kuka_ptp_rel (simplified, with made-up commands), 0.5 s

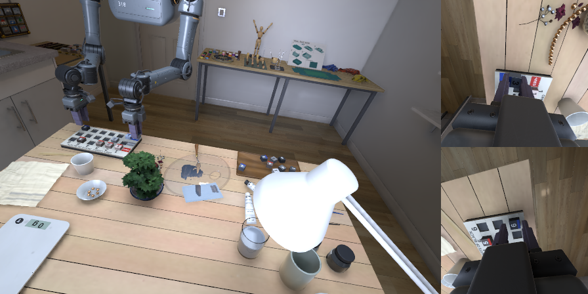R joints 6 3 -26 90 47 -97 71, 435 -154 65, 0 -1 -100, -100 2 0, 32. L joints 10 -2 -21 86 19 -96 87, 470 119 71, 0 0 -100, 100 -9 0, 24. Torso joints 521. Base. Camera 1198 511 616, -80 -2 -59, -11 98 13

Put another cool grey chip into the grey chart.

R: PTP_REL {A1 -3.49, A2 1.47, A3 14.19, A4 3.61, A5 -7.17, A6 -0.36, A7 -16.85}
L: PTP_REL {A1 2.10, A2 -4.06, A3 -11.80, A4 -4.35, A5 5.15, A6 1.00, A7 9.33}
L: GRIP(0.2)
